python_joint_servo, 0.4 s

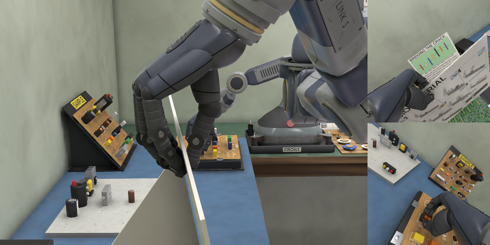R joints 85 91 -109 96 95 -32 -5, 477 -388 66, 3 4 -100, 97 23 3, 13, tips 15 31 124, 23 58 126, 6 59 125, -10 43 56, -22 42 51. L joints 104 102 -40 33 85 -110 -46, 170 715 377, -3 -10 -99, -97 -24 5, 0, tips 15 -39 123, 21 -52 125, 5 -50 124, -13 -48 122, -28 -50 109. Torso joints 532. Base. Camera 7 1209 531, 30 -93 -22, -95 -30 -3
right.servo_j([1.478, 1.595, -1.903, 1.671, 1.654, -0.559, -0.093])
right.gripper.move(0.013)
right.move_thumb(0.015, 0.031, 0.124)
right.move_index(0.023, 0.058, 0.126)
right.move_middle(0.006, 0.059, 0.125)
right.move_ring(-0.010, 0.043, 0.056)
right.move_little(-0.022, 0.042, 0.051)
left.servo_j([1.808, 1.786, -0.692, 0.577, 1.484, -1.920, -0.799])
left.gripper.move(0.000)
left.move_thumb(0.015, -0.039, 0.123)
left.move_index(0.021, -0.052, 0.125)
left.move_middle(0.005, -0.050, 0.124)
left.move_ring(-0.013, -0.048, 0.122)
left.move_little(-0.028, -0.050, 0.109)
torso.move(0.532)
base.move(0.000, 0.000, 0.000)

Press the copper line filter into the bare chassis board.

right.servo_j([1.474, 1.583, -1.913, 1.667, 1.640, -0.551, -0.090])
right.gripper.move(0.000)
right.move_thumb(0.017, 0.055, 0.115)
right.move_index(0.021, 0.045, 0.121)
right.move_middle(0.005, 0.049, 0.120)
right.move_little(-0.021, 0.041, 0.052)
left.servo_j([1.808, 1.788, -0.691, 0.576, 1.485, -1.921, -0.798])
left.move_thumb(0.015, -0.073, 0.105)
left.move_index(0.019, -0.027, 0.110)
left.move_middle(0.005, -0.041, 0.119)
left.move_ring(-0.011, -0.043, 0.119)
